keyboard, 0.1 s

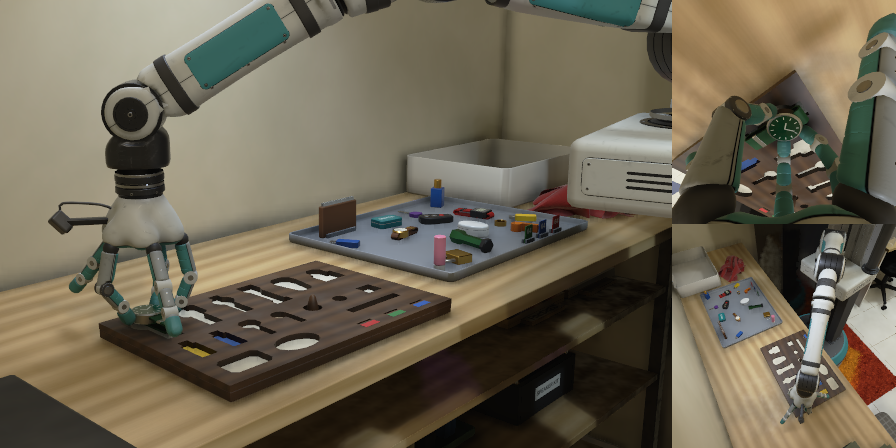R -242 356 995, 0 100 0, 70 0 72, 39, tips 0 -28 146, 112 -37 130, 16 22 148, -16 22 147, -112 -37 130. Base. Camera 1179, 0 24 97, 100 1 0

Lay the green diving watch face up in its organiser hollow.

> a1 f2 x15
